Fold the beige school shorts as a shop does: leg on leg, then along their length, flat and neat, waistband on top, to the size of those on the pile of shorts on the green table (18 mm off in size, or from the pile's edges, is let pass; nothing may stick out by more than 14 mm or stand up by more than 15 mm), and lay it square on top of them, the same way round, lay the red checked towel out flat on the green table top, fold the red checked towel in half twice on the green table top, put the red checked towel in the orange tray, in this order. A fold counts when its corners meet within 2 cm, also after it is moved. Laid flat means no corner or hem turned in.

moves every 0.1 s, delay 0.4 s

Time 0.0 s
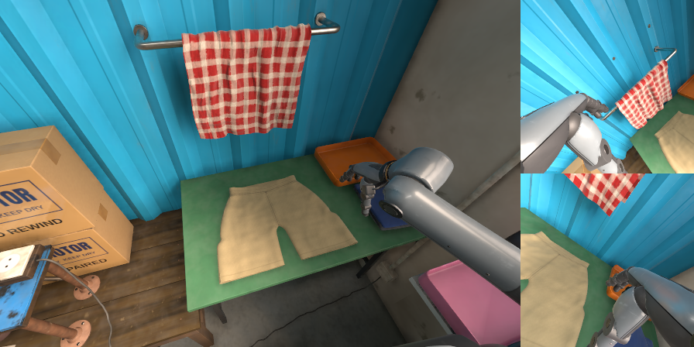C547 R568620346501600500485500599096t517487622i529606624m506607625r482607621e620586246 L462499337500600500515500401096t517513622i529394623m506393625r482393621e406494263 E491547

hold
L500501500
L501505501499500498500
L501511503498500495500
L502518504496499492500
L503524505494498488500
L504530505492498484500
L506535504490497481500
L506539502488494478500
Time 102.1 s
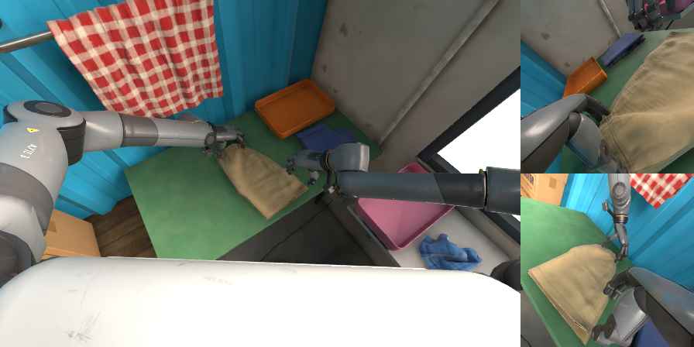C562 R536664337500600500423500564056t517511623i527583625m506583625r484583621e616569276 L471679373500600502417501444087t517505624i528402625m506402625r483403621e415571306 E502562

L502500501
L502500501m500502500
L502500501t500499500
hold
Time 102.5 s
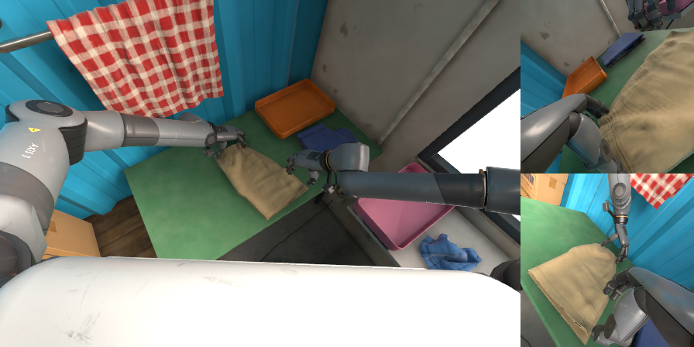C562 R536664337500600500423500564056t517511623i527583625m506583625r484583621e616569276 L471680373500600502417501444096t517513622i529395624m506392625r482395621e416571306 E502562

Lt501497501
hold
Lt501497501
Lt500497501
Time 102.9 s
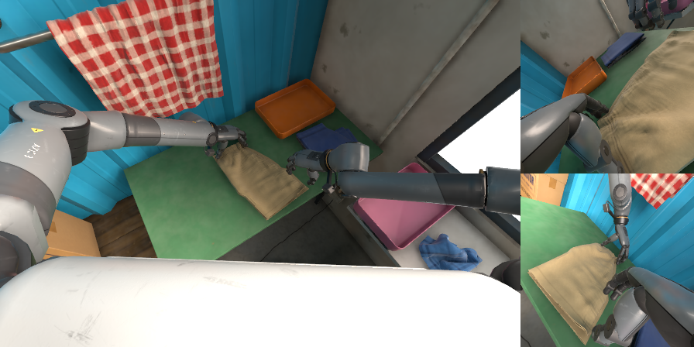C562 R536664337500600500423500564056t517511623i527583625m506583625r484583621e616569276 L472680374500600502417501444096t517516621i529396624m506394625r482395621e416571306 E502562

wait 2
Lt500498501
L500498500t500493502i500505501m500505500r500504500
L500494500t500494502
L500490500i500503500m500505500r500504500
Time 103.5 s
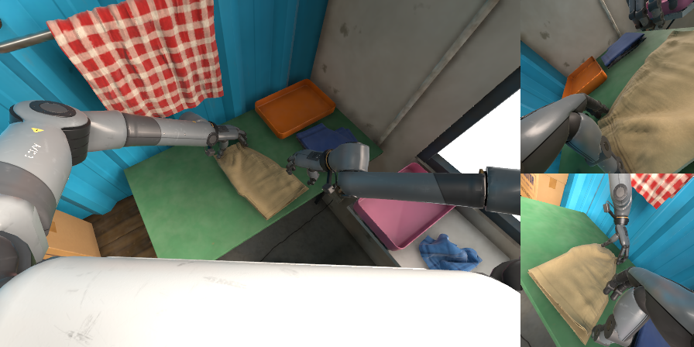C562 R536664337500600500423500564056t517511623i527583625m506583625r484583621e616569276 L472680374500600502417501444096t517513622i529396624m506394625r482395621e416571306 E502562

L500487500t500494501i500499499m500501500r500505500
L500483499t499500500i500495498m500501500r500501500
L502481495t500498501i501495499m500501500r500504500
L505480492t500503499i501493498r500499500e485493494
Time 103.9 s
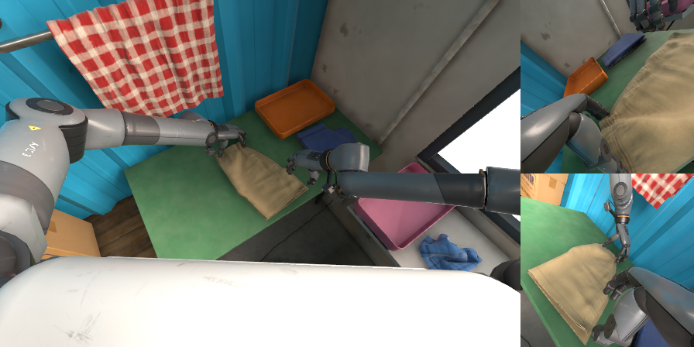C562 R536664337500600500423500564056t517511623i527583625m506583625r484583621e616569276 L472678374500600502417501444090t517507624i528403626m506398625r483398621e416570306 E502562

L508483487
L509486483i500497499
L512488480t500501500
L510492484
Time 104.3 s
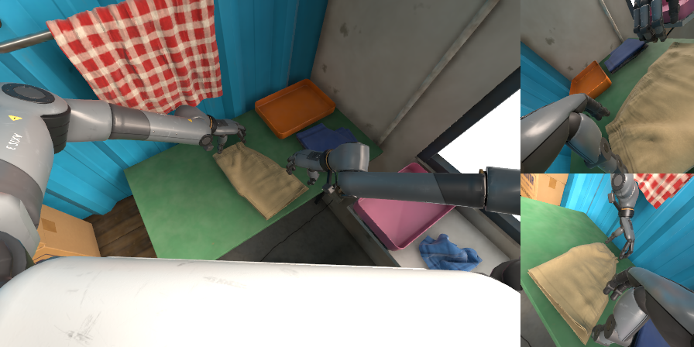C562 R536664337500600500423500564056t517511623i527583625m506583625r484583621e616569276 L473670372500600502417501444087t517505624i528402626m506400625r483402621e413564307 E502562

L505497493
hold
hold
L500500500
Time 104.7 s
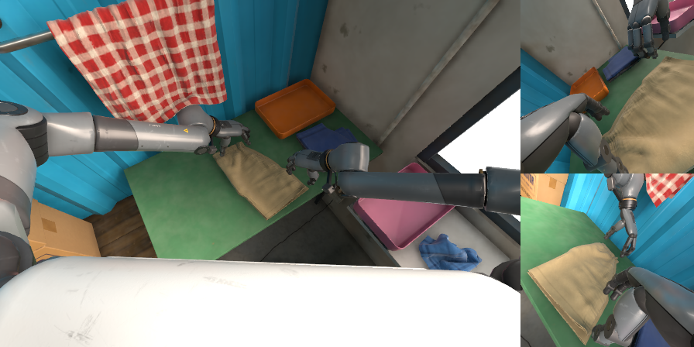C562 R536664337500600500423500564056t517511623i527583625m506583625r484583621e616569276 L478665365500600502417501444090t517507624i528401626m506400625r483401622e405566301 E502562

hold
hold
hold
hold
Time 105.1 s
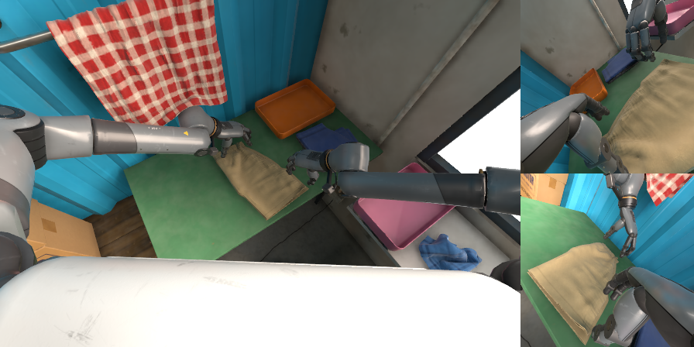C562 R536664337500600500423500564056t517511623i527583625m506583625r484583621e616569276 L478664364500600502417501444090t517507624i528401626m506400625r483401622e404567300 E502562

hold
hold
hold
hold
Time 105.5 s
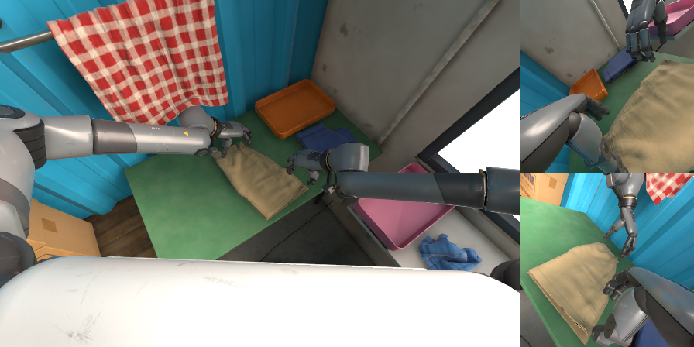C562 R536664337500600500423500564056t517511623i527583625m506583625r484583621e616569276 L478664364500600502417501444090t517507624i528401626m506400625r483401622e404567300 E502562

Li500498499
hold
Li500497499
hold
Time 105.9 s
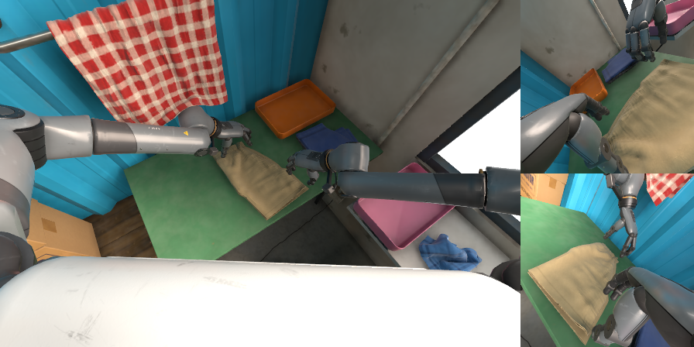C562 R536664337500600500423500564056t517511623i527583625m506583625r484583621e616569276 L478664364500600502417501444090t517507624i528401626m506400625r483401622e404567300 E502562

hold
hold
R499500500 L499500499
B500500499
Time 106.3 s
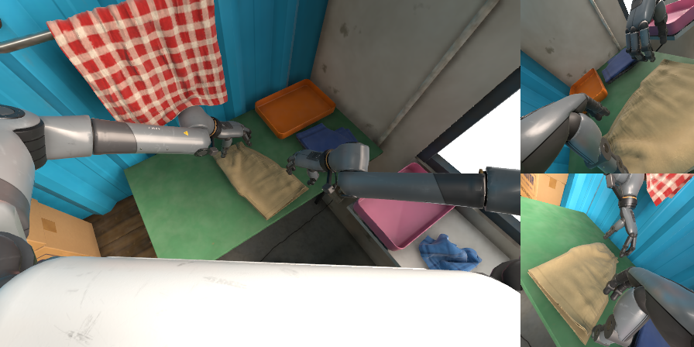C562 R536664337500600500423500564056t517511623i527583625m506583625r484583621e616569276 L478664364500600502417501444090t517507624i528402626m506400625r483401622e404567300 E502562

R499500500 L498500500500499500500 B500500497
R499500500 L498500500 B500500495
R498500501 L498500500 B500500493
R497500501500499500500 L497499499 B500500492
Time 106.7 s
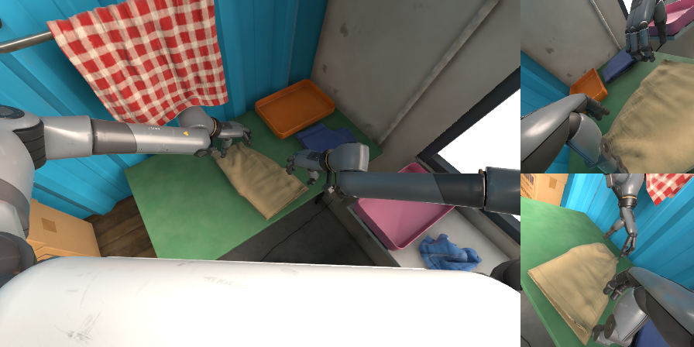C562 R536664337500600500423500564056t517511623i527583625m506583625r484583621e616569276 L478664364500600502417501444090t517507624i528401626m506400625r483401622e404567300 E502562

R496500501 L495499499500499500500 B500500491
R495500501500499500500 L493500499500498500500 B500500490
R493500502500498500500 L492500498500498500500 B500500489
R492500502500498500500 L490500498500498500500 B500500488
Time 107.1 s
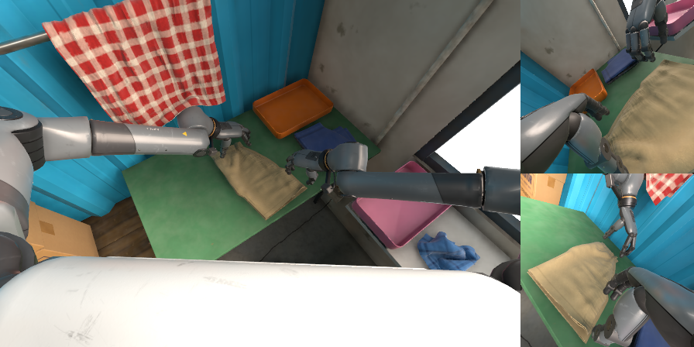C562 R535664337500600500423500564056t517511623i527583625m506583625r484583621e615569277 L477664364500600502418501443090t517507624i528401626m506400625r483401622e403567299 E502562

R491499502501498500500 L489500498500498500500 B500500487
R491500502501497500500 L488500498500498500500i500498499 B500500485
R490500503500497500500 L488500497500497500500 B500500484
R488500503500497500500 L486500497500497500500 B500500483
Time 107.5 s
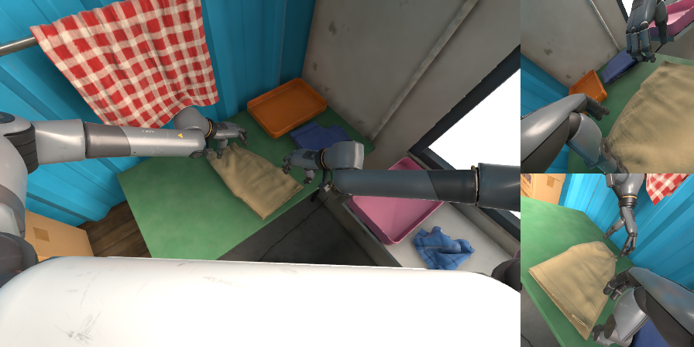C562 R533664338500600500421500562056t517511623i527583625m506583625r484583621e614569279 L474664363500600502419501441090t517507624i528400626m506400625r483401622e401567297 E502562

R487499503500497500500 L485500496500497500500 B500500483
R487500502500497500500 L483500496500497500500 B500500482
R486500502500497500500 L483500495500497500500 B500500481
R485500502500496500500 L483500495500496500500 B500500479
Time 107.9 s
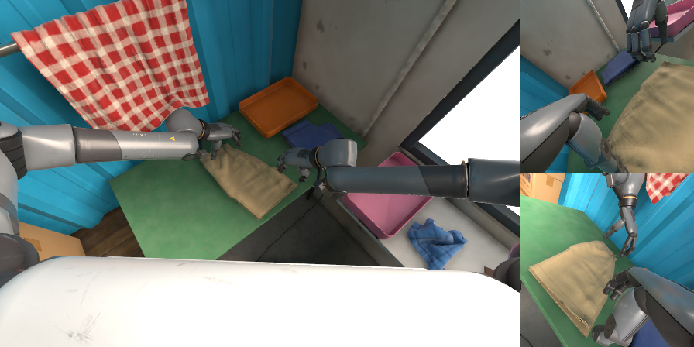C562 R528664339500600500419500559056t517511623i527583625m506583625r484583621e611570282 L469664362500600502421501438089t517507624i528402626m506400625r483401622e397567294 E502562

R484499503500496500500 L482501495500496500500 B500500479
R484499503500496500500 L481500495500496500500 B500500478
R483500502500496500500 L480500493500496500500 B500500478
R482500502500496500500 L480500493500496500500 B500500477
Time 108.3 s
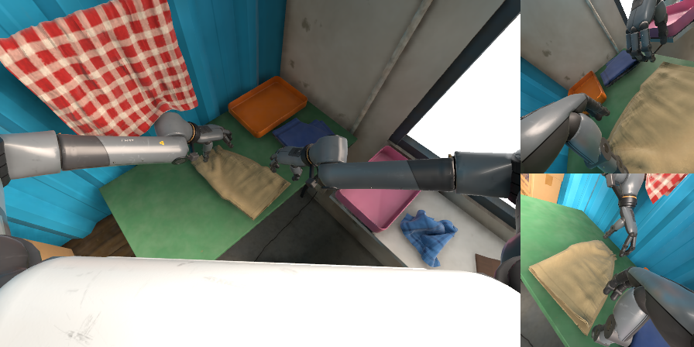C562 R522664340500600500416500555056t517511623i527583625m506583625r484583621e608571286 L461664360500600502425501434089t517507624i528403626m506400625r483401622e393567289 E502562

R482500502500496500500 L479500492500495500500 B500500477
R481499501500495500500 L479500492500495500500 B500500476
R481500501500495500500 L478500491500496500500 B500500476
R480500501500495500500 L478500491500496500500 B500500476
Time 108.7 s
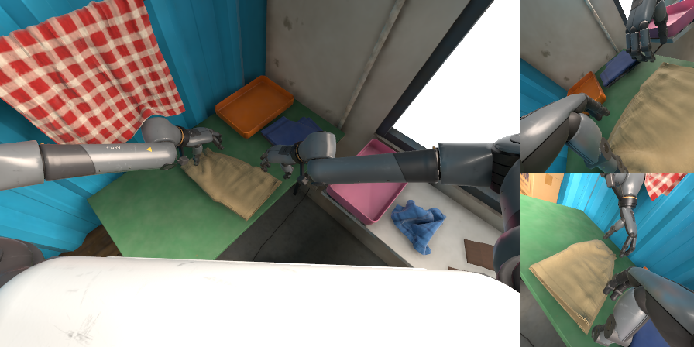C562 R515664341500600500413500549056t517511623i527583625m506583625r484583621e603571291 L453664358499600502429501430089t517507624i528403626m506400625r483401622e388566284 E502562

R480500500500495500500 L478500490500495500500 B500500476
R480500500500496500500 L478500490500495500500 B500500476
R480499500500496500500e483496512 L478500489500495500500 B500500475
R481500500500495500500 L479500489500495500500 B500500475
